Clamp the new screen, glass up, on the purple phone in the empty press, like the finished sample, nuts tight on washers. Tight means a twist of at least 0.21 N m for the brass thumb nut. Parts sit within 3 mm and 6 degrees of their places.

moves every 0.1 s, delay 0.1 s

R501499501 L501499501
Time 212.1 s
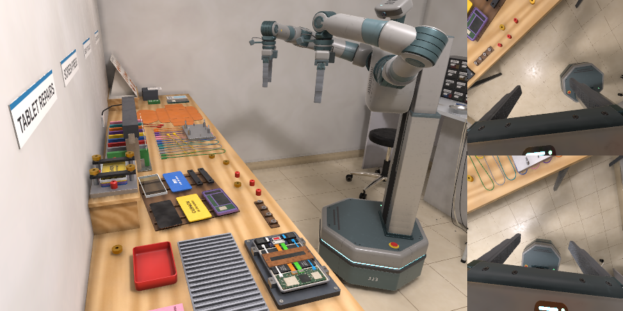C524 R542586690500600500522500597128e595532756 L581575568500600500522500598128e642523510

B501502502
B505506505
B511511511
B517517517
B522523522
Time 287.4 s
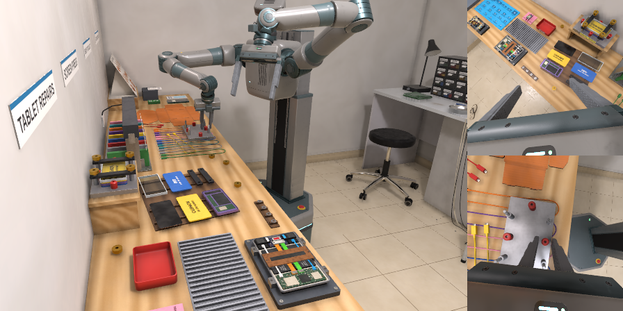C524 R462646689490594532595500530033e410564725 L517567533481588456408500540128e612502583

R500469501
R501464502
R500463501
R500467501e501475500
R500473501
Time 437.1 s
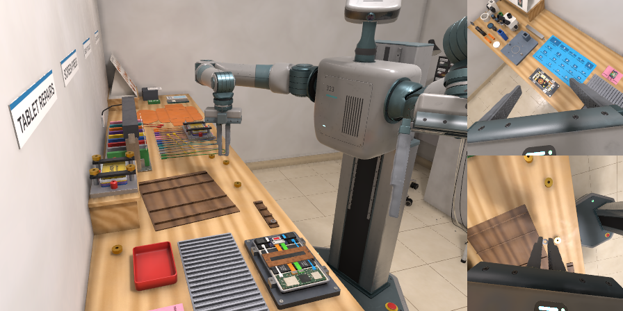C524 R491624544501600500600499491014e473561628 L576567343481588456408500540128e671502394

R476499573
R481499575
R486500576
R489499576
R491499576
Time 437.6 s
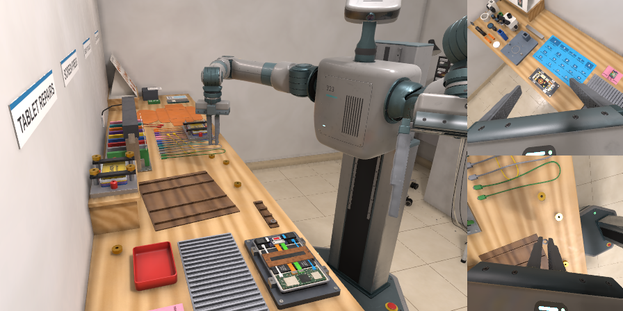C524 R481624569500600499600500491014e496560656 L576567343481588456408500540128e671502394

R493499576
R493499576e565495536
R493499576e562499530
R493500577
R493500577
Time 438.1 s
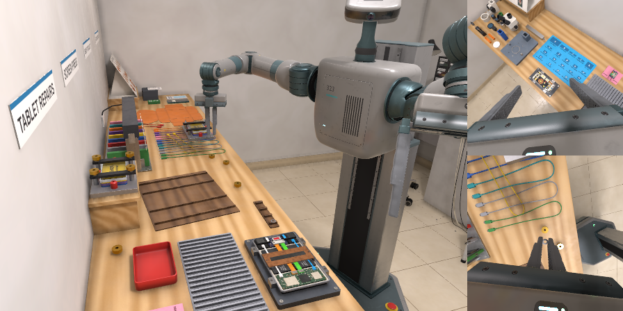C524 R476624602500600499600500491014e523557674 L576567343481588456408500540128e671502394

R493500577
R493499576e543499512
R493499576e540499510
R493499577e533499507
R493500577e527498505
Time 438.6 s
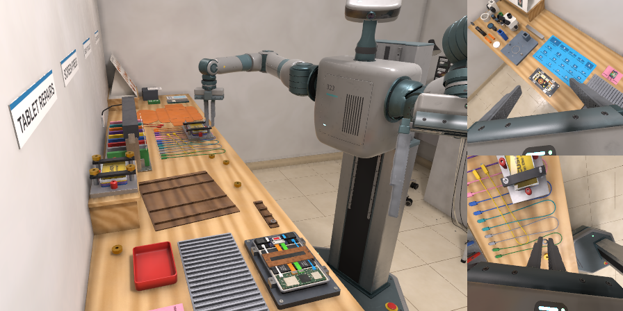C524 R473624632500600499600500491014e543556680 L576567343481588456408500539128e671502394

R493500576e522501504
R493501574
R493504570
R494511561
R495517550e501503500
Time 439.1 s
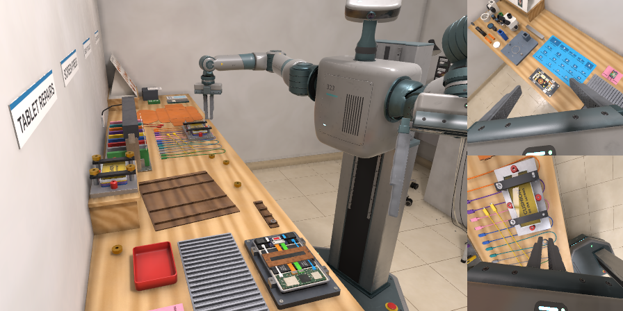C524 R469625661500600499600499491014e551556682 L576567343481588456408500539128e671502394

R497523535e499505500
R499526522e499508500 Le500502500
R499522511
R500518505
R500511502
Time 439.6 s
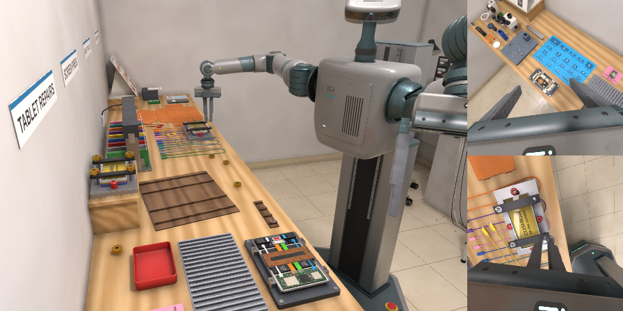C524 R467633676500600500600500491014e551558682 L576567343481588456408500539128e671502394

hold
R501502500
hold
hold
hold
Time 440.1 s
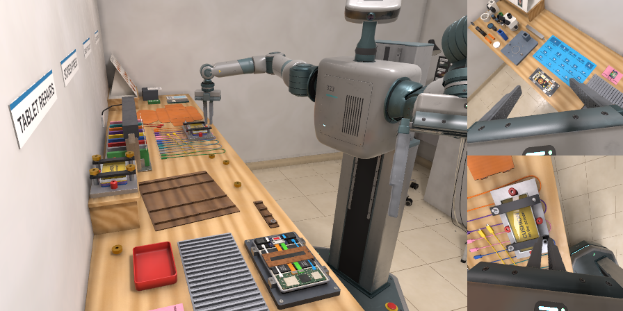C524 R467636676500600500600500491014e551559682 L576567343481588456408500539128e671502394

hold
hold
R501499499
hold
R502498499
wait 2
R501499500
hold
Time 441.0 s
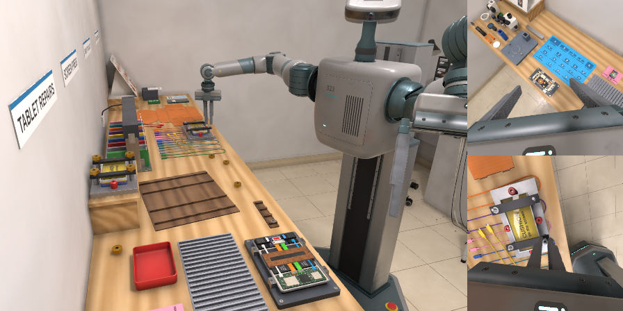C524 R467636676500600500600500491014e551558682 L576567343481588456408500539128e671502394

hold
R501500500
R501502500
R501503501
R501503501
hold
R501501500
hold
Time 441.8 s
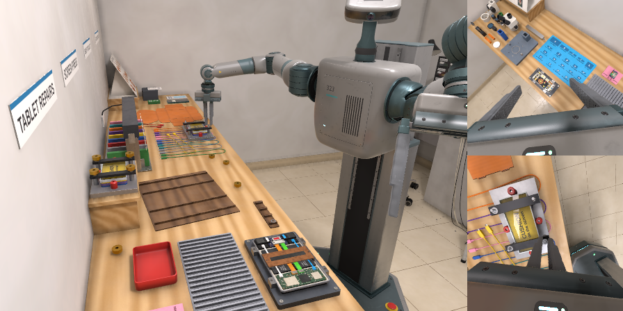C524 R467637676500600500600500491014e551559682 L576567343481588456408500539128e671502394

R501501500
hold
R501501500
hold
hold
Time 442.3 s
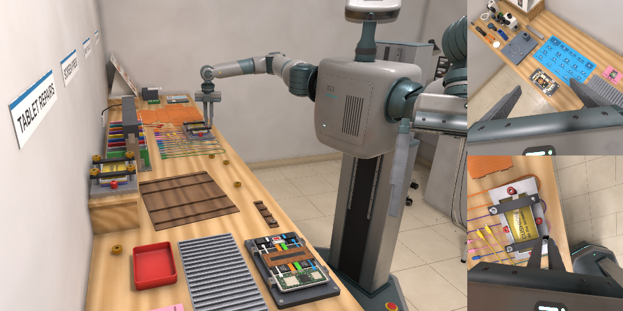C524 R467638676500600500600500491014e551559682 L576567343481588456408500539128e671502394

R501500500
R501501500
R501502500
R501503500
R501504500
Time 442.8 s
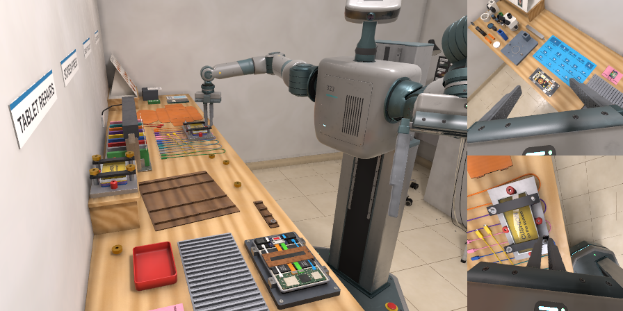C524 R467639676500600500600500491014e551559682 L576567343481588456408500539128e671502394

R501504500
R501504500
R501503500
R501502500
R501501500
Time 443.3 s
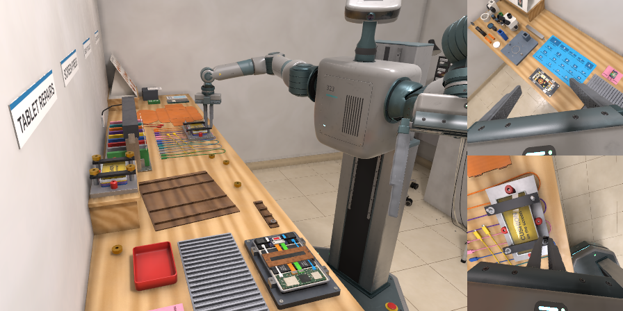C524 R467640676500600500600500491014e551559682 L576567343481588456408500539128e671502394

hold
hold
R501501500500500500510
R501501500500500500509
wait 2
R500497500
R500491500
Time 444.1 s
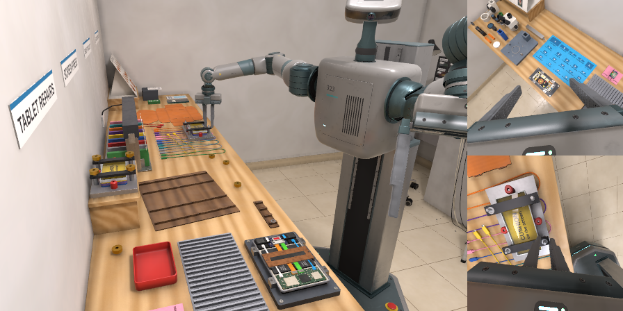C524 R468641676500600500600500490023e551559682 L576567343481588456408500539128e671502394

R501479498e502499501
R502465494e504496501 Le500497500
R504458482e505494501 Le500499500
R507459465e502492500
R510468448e501494500
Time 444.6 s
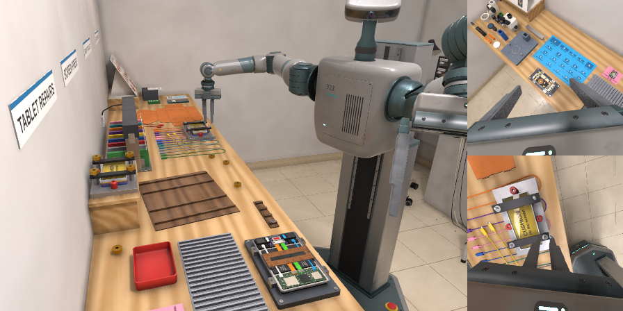C524 R468632674500600500600500490023e552558682 L576567343481588456408500539128e671502394

R512479437e496495499
R513489431e492499499
R513495428e486501498
R513498427
R513500426
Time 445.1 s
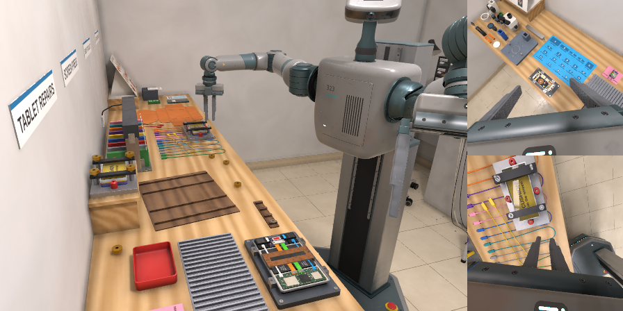C524 R472624651500600501600501490023e551556682 L576567343481588456408500539128e671502394

R513500426
R514500426e463502491
R514500427e460503490
R514499427e453505486
R513499427e447504482
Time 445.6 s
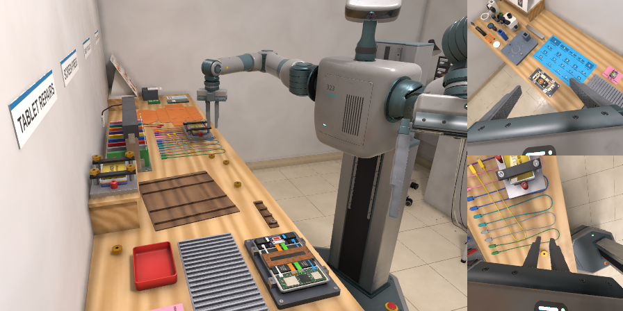C524 R477624622500600501600500490023e539556679 L576567343481588456408500539128e671502394

R513499427e442505478
R513500427
R513499427
R513499427
R514499427
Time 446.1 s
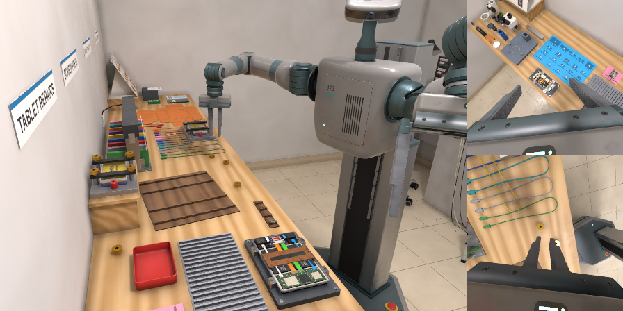C524 R482624593500600501600500490023e516558670 L576567343481588456408500539128e671502394

R514499427
R513499427
R513499428
R512499430e439503430
R511499439
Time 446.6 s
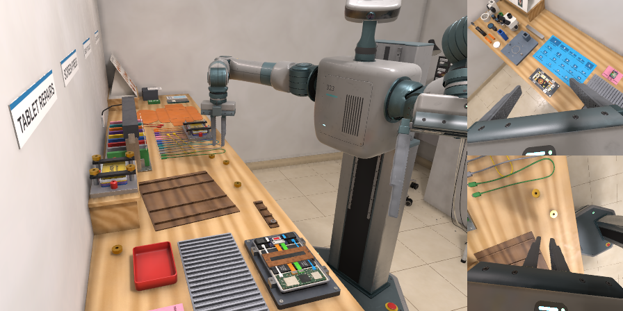C524 R487624564500600501600500490023e488560648 L576567343481588456408500539128e671502394

R509499452
R507500469
R504499483
hold
R501499498
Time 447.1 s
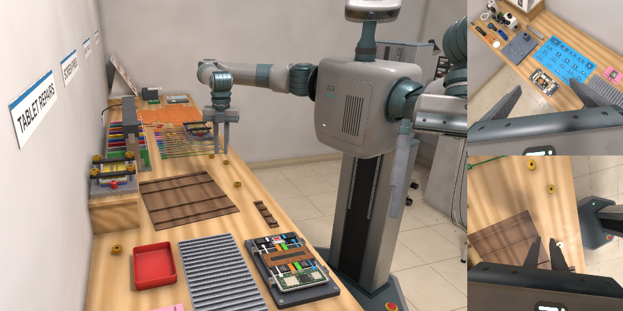C524 R490624546500600501600500490023e474561629 L576567342481588456408500539128e671502394

hold
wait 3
R501500502
hold
hold
hold
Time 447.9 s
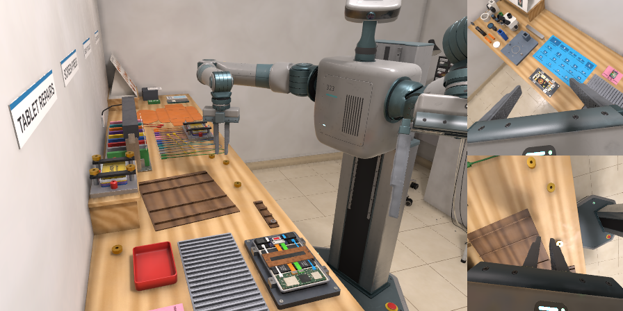C524 R490624545500600500600500491023e474561628 L576567343481588456408500539128e671502394

R502499494
R504499484
R508499468
R513500455
R520500444e471500429
R527500439
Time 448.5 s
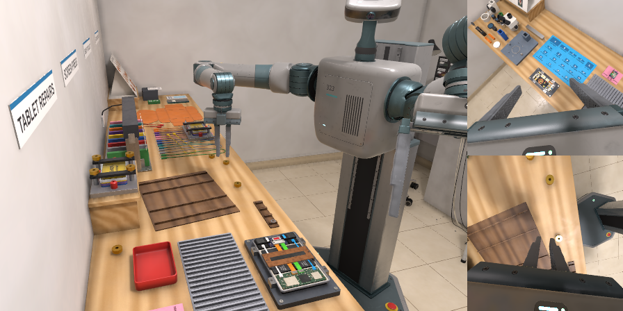C524 R492624537500600500600500491023e469561619 L576567343481588456408500539128e671502394

R533499437
R537498438
R540499439
R541499440
R541500440e500500414
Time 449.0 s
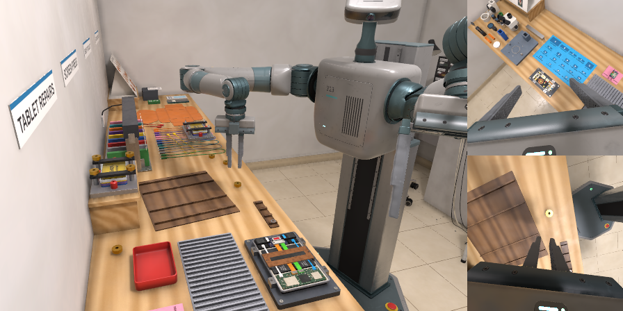C524 R504624513500600501600500490023e461561585 L576567342481588456408500539128e671502394

R541500441
R541500441
R541501441
R539506443
R537513447
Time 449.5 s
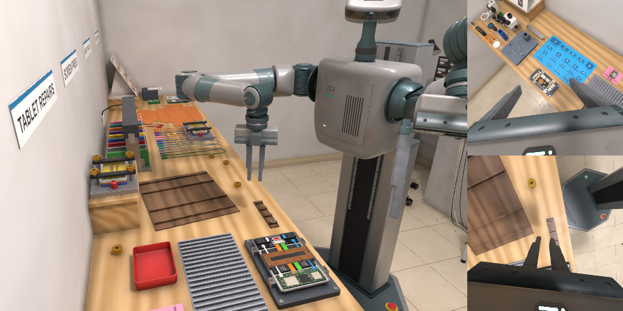C524 R521624489500600501600500490023e463561551 L576567342481588456408500539128e671502394

R530522457
R523529468
R515531480
R509530489
R504524495
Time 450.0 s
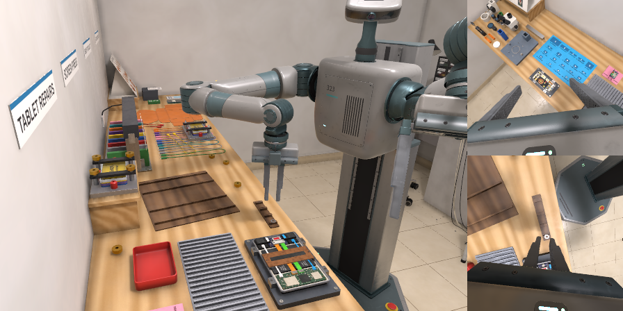C524 R532633472500600501600500490023e471568530 L576567342481588456408500539128e671502394

R502518498
R501511500
hold
hold
hold
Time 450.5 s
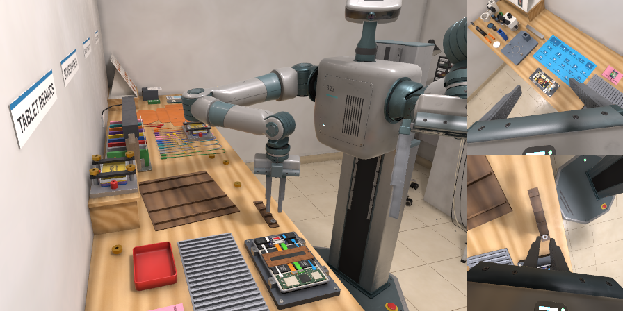C524 R533640471500600500600500490023e472573529 L576567342481588456408500539128e671502394

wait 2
R500504501
R500508501
R500515501e501506500
R500519501e501509501
R500520502
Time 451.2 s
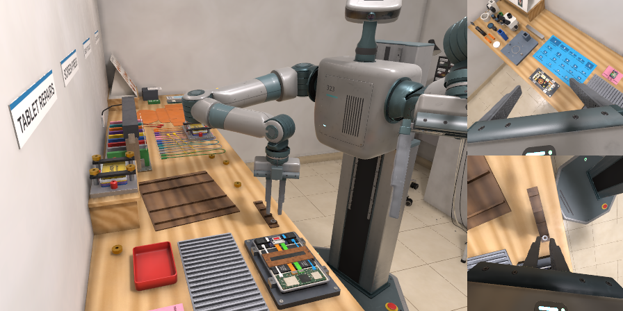C524 R533642471500600500600500491023e472574529 L576567342481588456408500539128e671502394

R500518502
R500514501
R500510501
hold
hold
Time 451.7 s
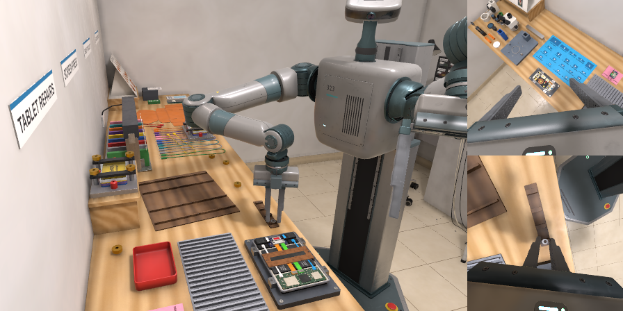C524 R533649471500600500600500491023e472578530 L576567342481588456408500539128e671502394

hold
R500501501500500500485
hold
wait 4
R500494501
R500485502
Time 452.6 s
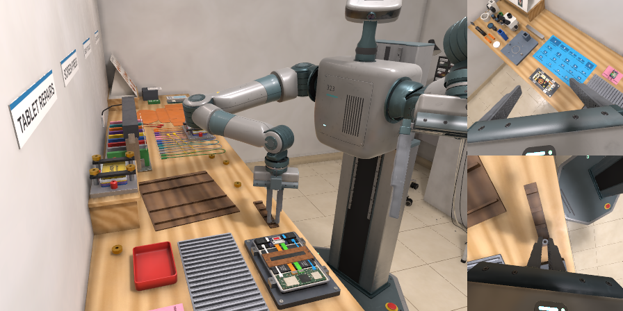C524 R533650471500600500600500491014e472578530 L576567342481588456408500539128e671502394

R499469504
R496455509
R490447520
R483446533
R475454546
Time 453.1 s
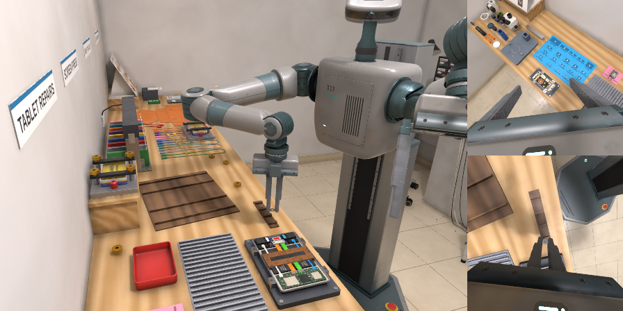C524 R532638473500600500600500491014e470571532 L576567342481588456408500539128e671502394

R469465556
R466477563
R464486566e482489582
R464493568
R463496568
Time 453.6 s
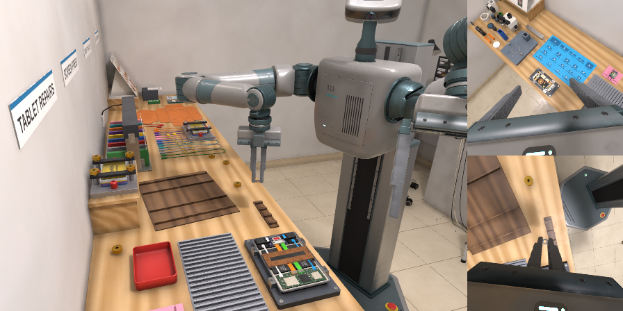C524 R520625493500600499600500491014e462562556 L576567343481588456408500540128e671502394

R463498568
R463499568
R463500569e513499597
R463500569e521497595
R463500568 Le497498499
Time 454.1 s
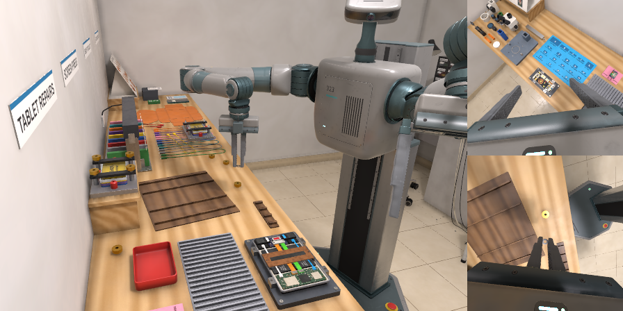C524 R505624519500600500600500491014e462562593 L576567342481588456408500540128e671502394

R464500568
R464500568
R465499569
R468499570
R471500572
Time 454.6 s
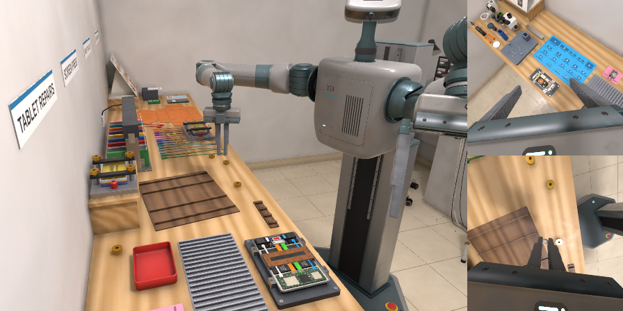C524 R489624546500600500600500491014e475561629 L576567343481588456408500540128e671502394

R476499573
R481499575
R486499576
R488499576
R490499574e564494545
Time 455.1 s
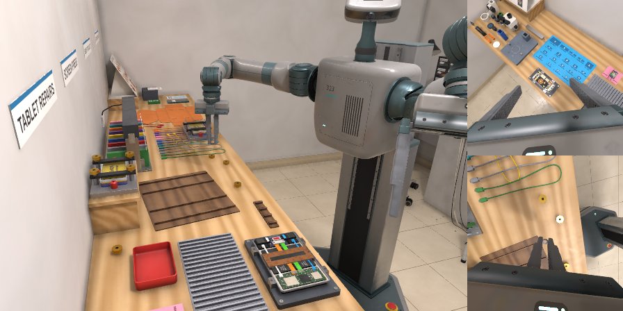C524 R479624574500600500600500491014e498559657 L576567343481588456408500540128e671502394

R491499570e559496537
R493499558e548499527
R495499544
R497500527
hold
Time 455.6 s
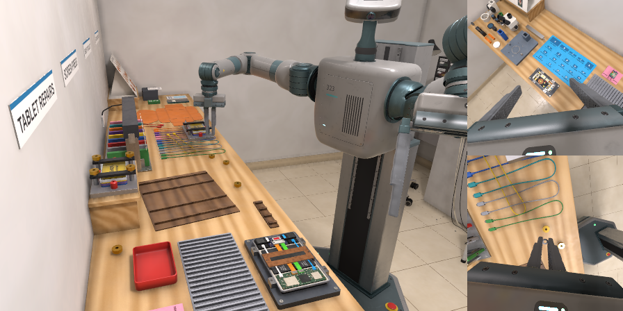C524 R475624600500600500600500491014e520557672 L576567343481588456408500539128e671502394

hold
hold
hold
R500499508
R499499518
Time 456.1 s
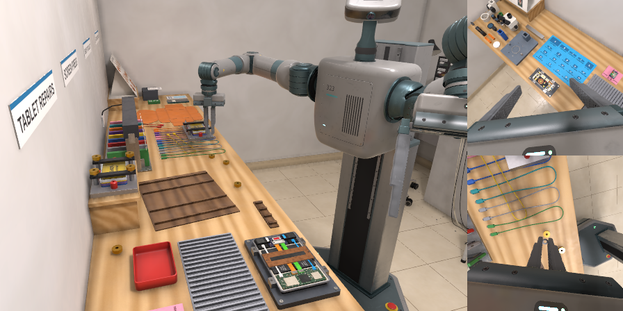C524 R475624603500600500600500491014e522557673 L576567343481588456408500539128e671502394

R496499534
R494499549
R492499561e539499514
R491499568e540499513
R491500572e538499511
